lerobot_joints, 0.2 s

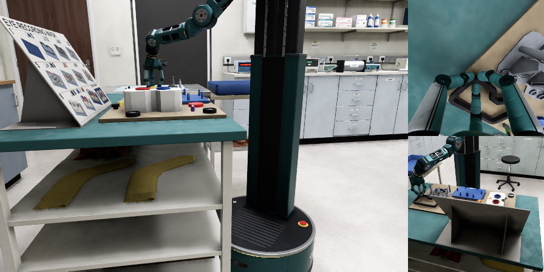R joints 74 38 43 -35 -57 -119, 180 -531 899, 0 0 -100, 53 85 0, 10, tips 0 -13 151, 11 6 151, -12 7 151. Torso joints 821. Base. Camera 1155 508 1014, -78 -58 -26, -59 80 -1
{"j1.pos": 73.8, "j2.pos": 37.9, "j3.pos": 42.8, "j4.pos": -34.9, "j5.pos": -56.5, "j6.pos": -118.6, "grip.pos": 7, "thumb_x.pos": 0.0, "thumb_y.pos": -12.7, "thumb_z.pos": 150.8, "index_x.pos": 10.8, "index_y.pos": 6.2, "index_z.pos": 151.1, "middle_x.pos": -12.5, "middle_y.pos": 7.2, "middle_z.pos": 151.5, "t1.pos": 820.9, "forward.pos": 0.0, "left.pos": 0.0, "turn_left.pos": 0.0}

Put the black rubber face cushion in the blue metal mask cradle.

{"j1.pos": 73.9, "j2.pos": 38.1, "j3.pos": 41.4, "j4.pos": -35.2, "j5.pos": -55.8, "j6.pos": -118.0, "grip.pos": 0, "thumb_x.pos": 0.0, "thumb_y.pos": 0.2, "thumb_z.pos": 143.8, "index_x.pos": -6.9, "index_y.pos": -4.0, "index_z.pos": 140.1, "middle_x.pos": 7.4, "middle_y.pos": -4.2, "middle_z.pos": 139.1, "t1.pos": 836.0, "forward.pos": 0.3, "left.pos": 0.0, "turn_left.pos": 0.0}
